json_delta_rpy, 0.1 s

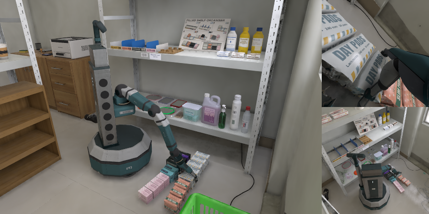R 397 -526 60, -2 -1 -100, 55 -84 0, 96, tips 15 -33 110, 21 125 111, 4 126 112. Base. Camera -311 -1660 1253, 36 84 -40, 92 -40 -1

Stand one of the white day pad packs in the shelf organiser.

{"arm": {"index": {"index_x": 0.0, "index_y": -2.4, "index_z": 0.4}, "middle": {"middle_x": 0.0, "middle_y": -1.5, "middle_z": 0.6}}}
